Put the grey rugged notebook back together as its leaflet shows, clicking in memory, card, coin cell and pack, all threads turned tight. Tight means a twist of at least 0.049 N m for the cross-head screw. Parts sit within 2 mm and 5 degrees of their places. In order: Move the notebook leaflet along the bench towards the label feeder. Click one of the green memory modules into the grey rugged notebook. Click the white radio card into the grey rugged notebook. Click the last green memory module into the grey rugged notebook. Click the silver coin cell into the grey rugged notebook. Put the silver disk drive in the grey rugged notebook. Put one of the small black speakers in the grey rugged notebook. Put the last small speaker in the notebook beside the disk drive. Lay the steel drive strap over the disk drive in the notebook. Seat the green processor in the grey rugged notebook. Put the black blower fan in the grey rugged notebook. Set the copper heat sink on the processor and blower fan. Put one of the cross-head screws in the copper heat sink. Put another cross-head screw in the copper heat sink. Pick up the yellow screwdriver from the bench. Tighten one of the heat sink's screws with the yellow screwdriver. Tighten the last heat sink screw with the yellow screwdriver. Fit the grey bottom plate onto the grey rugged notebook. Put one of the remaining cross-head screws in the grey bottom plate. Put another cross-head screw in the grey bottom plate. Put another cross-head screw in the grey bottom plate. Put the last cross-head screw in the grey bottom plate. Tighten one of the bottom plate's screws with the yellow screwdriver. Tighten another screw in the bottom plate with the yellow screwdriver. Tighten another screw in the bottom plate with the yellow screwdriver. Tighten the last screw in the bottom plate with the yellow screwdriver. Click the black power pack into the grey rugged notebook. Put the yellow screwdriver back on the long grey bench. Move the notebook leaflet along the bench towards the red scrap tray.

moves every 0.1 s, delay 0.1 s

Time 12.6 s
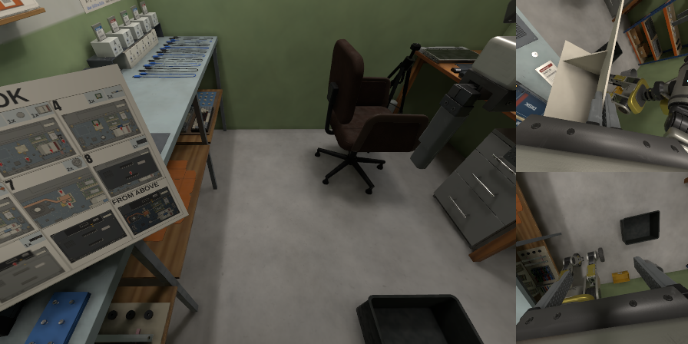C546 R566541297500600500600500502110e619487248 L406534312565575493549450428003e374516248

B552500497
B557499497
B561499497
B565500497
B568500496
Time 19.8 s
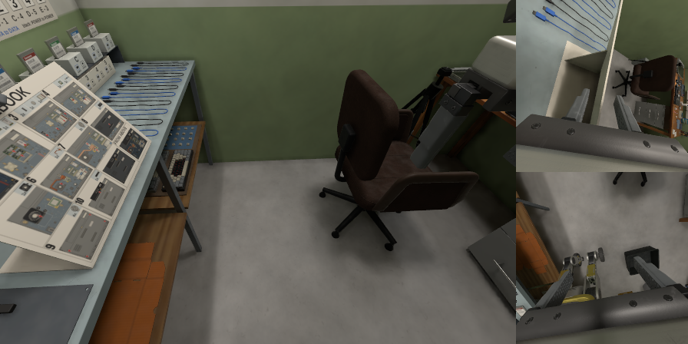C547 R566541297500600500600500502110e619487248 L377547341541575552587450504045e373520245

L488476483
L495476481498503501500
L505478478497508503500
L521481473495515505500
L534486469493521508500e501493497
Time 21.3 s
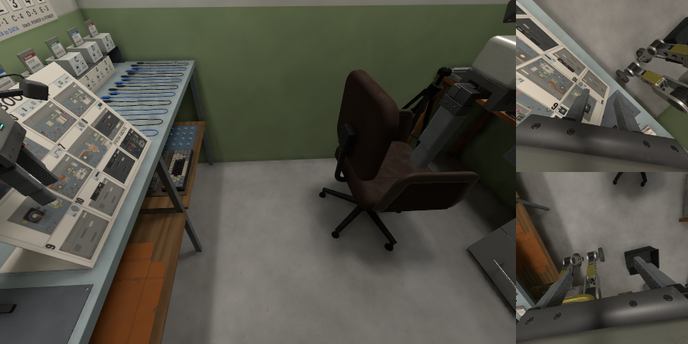C547 R566541297500600500600500502110e619487248 L415570305512599496551491414045e373520244

L520531491504519508500
L512518495503513505500
L506509498
L502503499
hold
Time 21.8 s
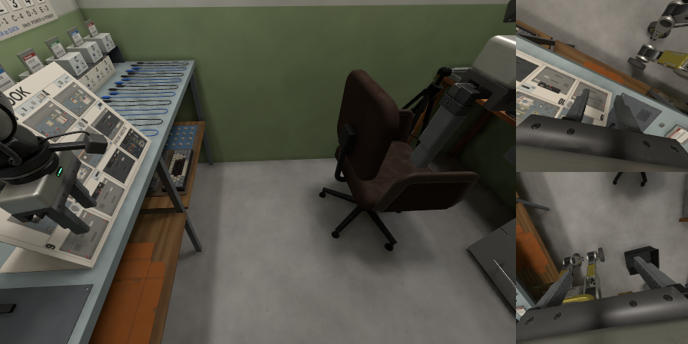C547 R566541297500600500600500502110e619487248 L423582302500600501527501404045e374520249

hold
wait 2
L499500501
L499501501
hold
hold
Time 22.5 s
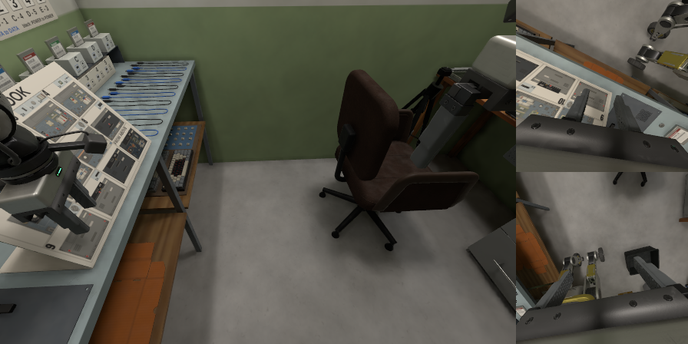C547 R566541297500600500600500502110e619487248 L422582302500600501528501404045e374520249

hold
B498500500
B493500500
B485500501
B477500501
B470500502
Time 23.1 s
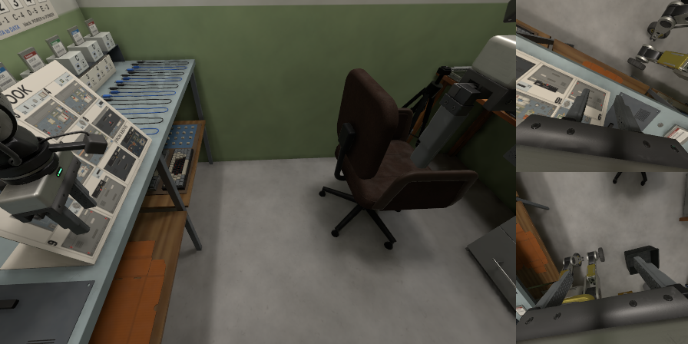C547 R566541297500600500600500502110e619487248 L422582302500600500528500404045e374520248

B463500502
B457500503
B451500503
B445500503
B440500503
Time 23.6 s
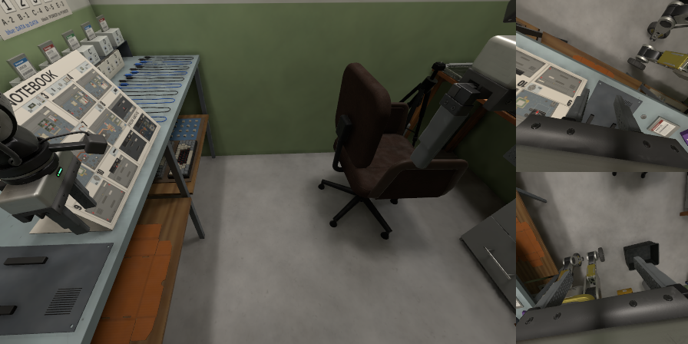C547 R566541297500600500600500502110e619487248 L422582302500600500528500404045e374520249

B436500503
B433499504
B431499504
B429500504
B428500504
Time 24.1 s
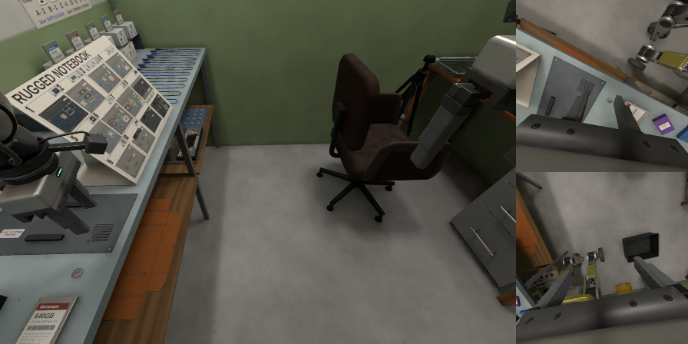C547 R566541297500600500600500502110e619487248 L422582302500600501528501404045e374520249

B428500504
B429500504
B431500503
B434500503
B437500503
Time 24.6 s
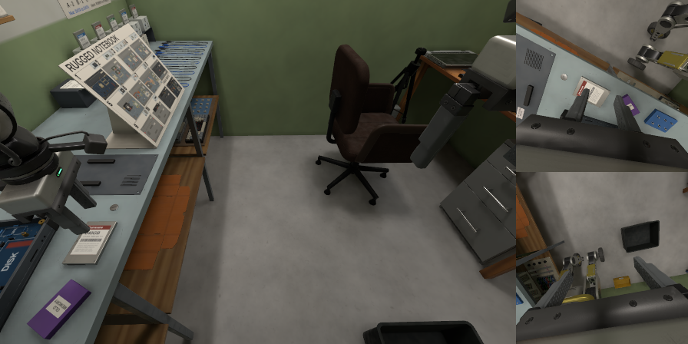C546 R566541297500600500600500502110e619487245 L422582302500600501528501404045e374520245

B441500504
B446499503
B451499503
B457500502
B464500502
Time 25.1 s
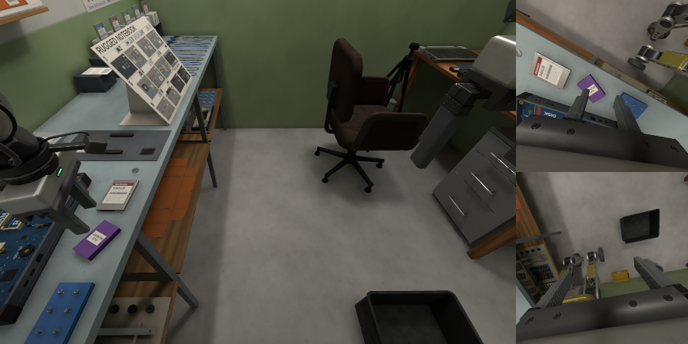C546 R566541297500600500600500502110e619487248 L422582302500600501528501404045e374520249

B471500502
B478500501
B486500501
B494500501
B498500505
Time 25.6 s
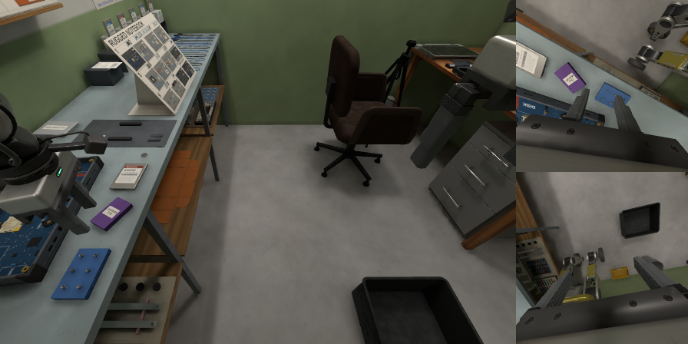C546 R566541297500600500600500502110e619487248 L422582302500600501528501404045e374520249

B499500514
B497500526
L499500499 B495500538
R499500500 L499500499 B494500548
B493500557
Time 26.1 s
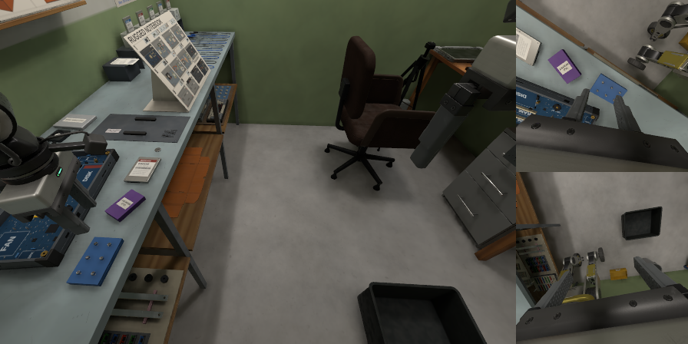C547 R566541297500600500600500502110e619487248 L422582302500600501528501404045e374520249

B492500565
B491499571
R499499500 L499500499 B491499576
B491499578
B491500578
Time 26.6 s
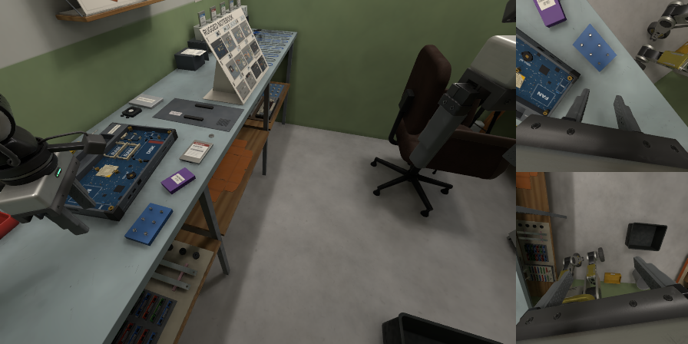C547 R566541297500600500600500502110e619487248 L422582302500600501528501404045e374520248

B491500577
B491499574
B492499568
R501501500 B493499561
B494500553
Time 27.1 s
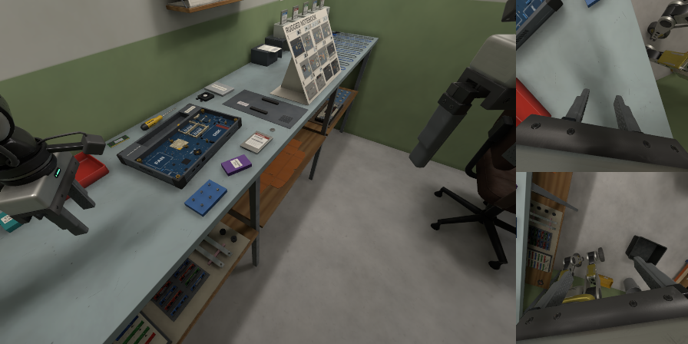C546 R566541297500600500600500502110e619486248 L422582302500600501528501404045e374520248

L501500501 B495500544
B496500533
R501500500 B497500521
hold
R501500499 L501500501
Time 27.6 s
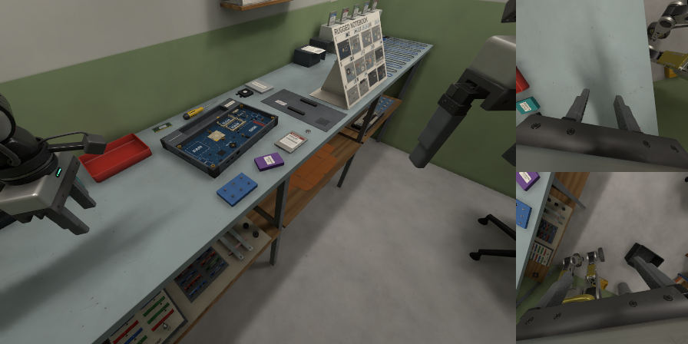C547 R566541297500600500600500502110e619487248 L422582302500600501528501404045e374520249

hold
hold
hold
L491501497500496500534
L480502493500491500500
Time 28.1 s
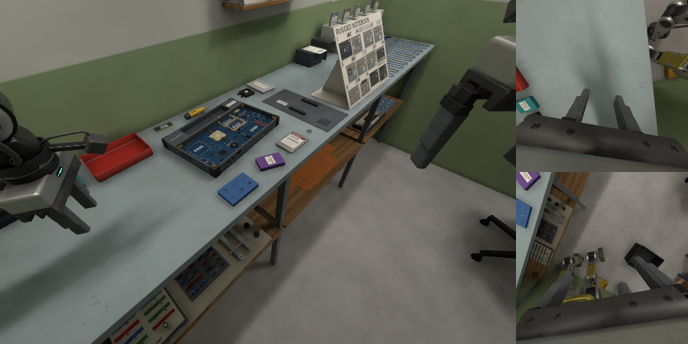C547 R566541297500600500600500502110e619487248 L422582302500600501528501404045e374520249

L464504488500483500500
L449506483500476500500
L439507480500472500500
L435507478500470500500
L433508478500469501500e505517457
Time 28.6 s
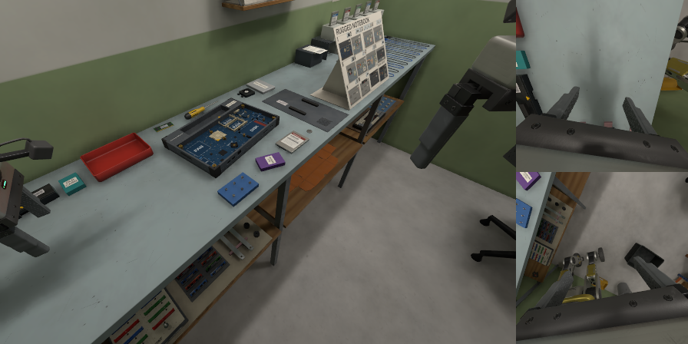C547 R566541297500600500600500502110e619487248 L404584296500600501554500416079e371527229

L433508478500469501500e506514465
L433507478500469500500e506510475
L433507477499469500500e505508482
L433507478500469501500e503504490
L432508479500469501500e501502497
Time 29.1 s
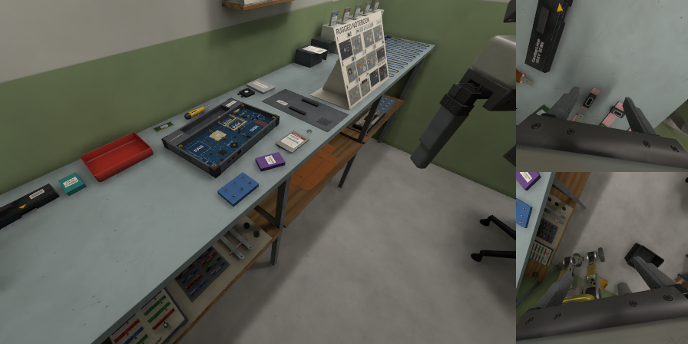C547 R566541297500600500600500502110e619487248 L365588283501600500594500465079e374533212

L432507479500469501500e499500504
L434508479500470501500e497497510
L438509481500472501500e496495516
L446510484500475501500e494494523
L461512490500482501500
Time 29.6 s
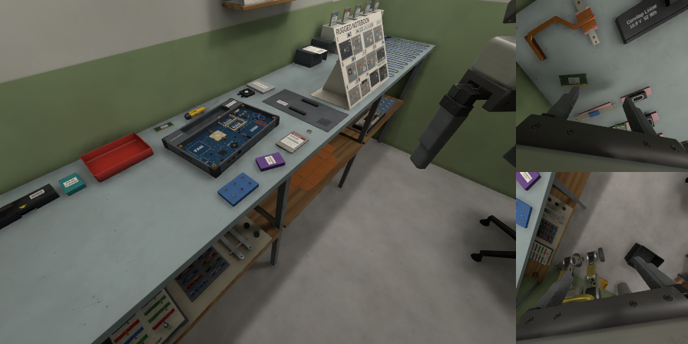C547 R566541297500600500600500502110e619487248 L330593271501600500598499520079e373533214

L476515495500490501500
L489517499500496502500
L496516500
L499513500
L500508501500500500500
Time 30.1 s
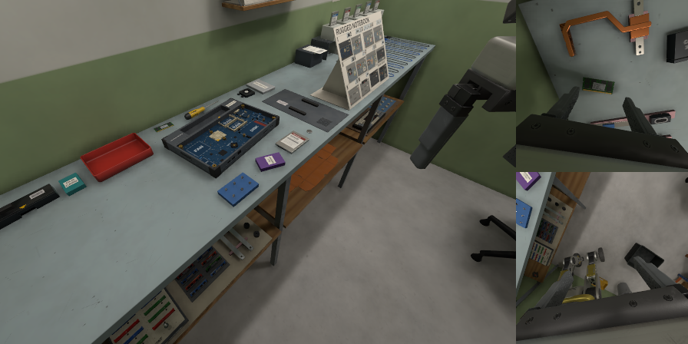C547 R566541297500600500600500502110e619487248 L318601267500600500592500538079e372531222

L500504501
hold
L500500500
hold
hold
L496501499500496500500
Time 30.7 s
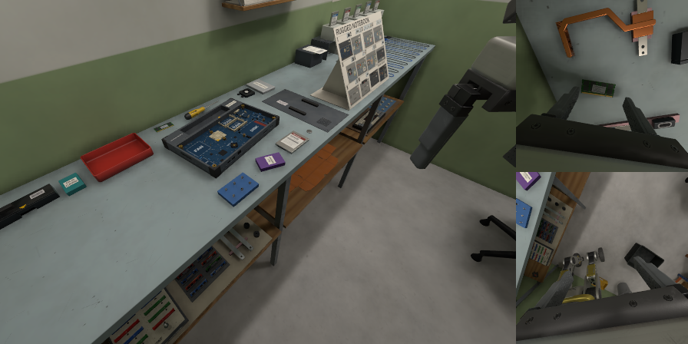C547 R566541297500600500600500502110e619487248 L318604268500600500592500538079e372530223

L493503499500493500500
L495504499500495500500
L498506500500498500500
L499509500
L500512500
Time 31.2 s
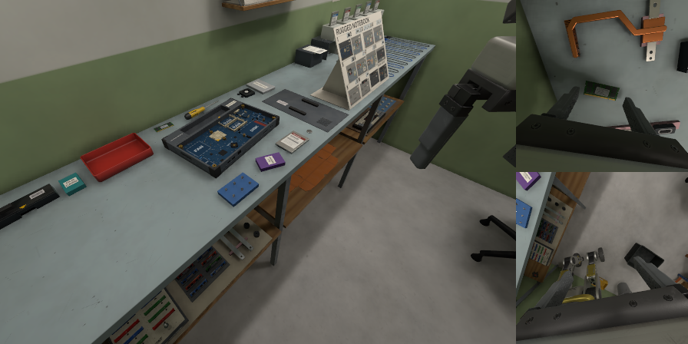C547 R566541297500600500600500502110e619487248 L316605267500600500589500545079e372529226

L500512500
L500510500
L500506500
L500504500
hold
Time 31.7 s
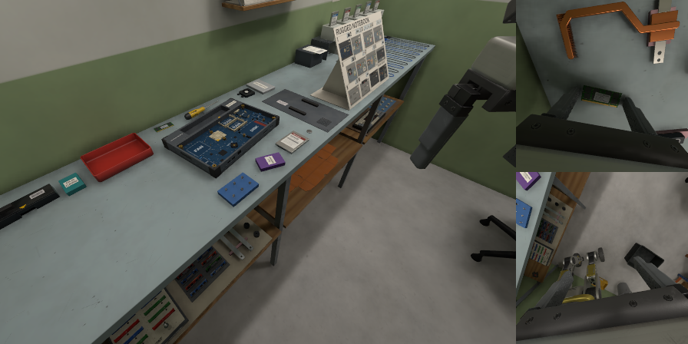C547 R566541297500600500600500502110e619487248 L316611267500600500589500545079e371529230

hold
hold
L500501500500500500460
L500501500500500501460
L500501500500500501460
